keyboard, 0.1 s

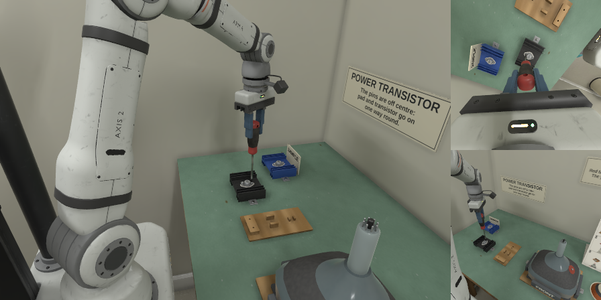R 76 328 725, 0 100 -1, -73 -1 -68, 31. Camera 1285, -1 47 88, 100 1 0

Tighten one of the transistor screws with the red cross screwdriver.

> a1 e11 x9
